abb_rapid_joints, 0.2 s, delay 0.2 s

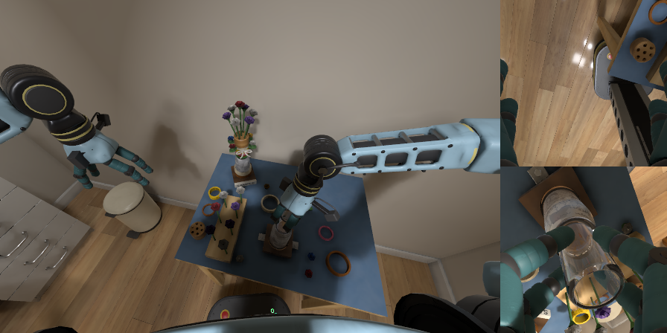R joints 105 51 -117 130 -79 64 119, 319 -117 172, -16 19 -97, -65 71 25, 13, tips 19 -14 130, 19 15 131, -19 17 130, -19 -16 131. L joints 97 72 -87 116 96 -98 134, 419 300 280, 0 0 -100, 0 -100 0, 112, tips 19 66 131, 19 -66 131, -19 -66 131, -19 66 131. Torso joints 754. Base. Camera 129 -5 649, 63 -5 -78, -7 -100 0
T_ROB_R: MoveAbsJ [105.3,51.3,-117.3,129.7,-79.5,64.1,119.3], vmax, fine, tool0;
T_ROB_R: g_MoveTo 12.7;
T_ROB_R: Set_thumb [19.0,-14.2,129.7];
T_ROB_R: Set_index [18.6,14.7,130.7];
T_ROB_R: Set_middle [-18.6,16.9,130.4];
T_ROB_R: Set_ring [-18.6,-16.4,130.9];
T_ROB_L: MoveAbsJ [97.0,72.0,-87.1,115.5,96.2,-97.7,134.1], vmax, fine, tool0;
T_ROB_L: g_MoveTo 111.7;
T_ROB_L: Set_thumb [18.6,66.1,131.0];
T_ROB_L: Set_index [18.6,-66.1,131.0];
T_ROB_L: Set_middle [-18.6,-66.1,131.0];
T_ROB_L: Set_ring [-18.6,66.1,131.0];
Set_torso [754.2];
Set_base [0.0,0.0,0.0];

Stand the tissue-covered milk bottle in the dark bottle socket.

T_ROB_R: MoveAbsJ [105.2,51.3,-117.3,129.7,-79.4,64.1,119.2], vmax, fine, tool0;
T_ROB_R: g_MoveTo 31.0;
T_ROB_R: Set_thumb [19.2,-25.2,130.1];
T_ROB_R: Set_index [18.6,26.6,130.3];
T_ROB_R: Set_middle [-18.6,26.9,130.0];
T_ROB_R: Set_ring [-18.6,-27.2,130.4];
T_ROB_L: MoveAbsJ [97.0,71.9,-87.1,115.5,96.2,-97.7,134.1], vmax, fine, tool0;
Set_base [-0.1,0.0,0.0];
